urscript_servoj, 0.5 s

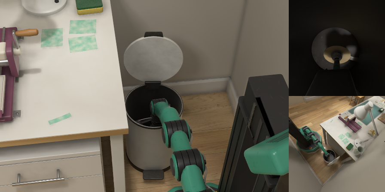R joints 87 89 1 38 1 48 80, 88 -597 87, 1 -6 -100, -21 98 -6, 0. Torso joints 122. Camera 326 676 1880, -9 -65 -75, -99 14 0
servoj([1.5269, 1.5603, 0.0255, 0.6627, 0.0106, 0.8363, 1.3937])
rq_move(255)
set_torso([0.122])

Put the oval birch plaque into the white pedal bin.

servoj([1.5275, 1.5543, 0.0293, 0.6693, 0.0121, 0.8299, 1.3921])
rq_move(0)
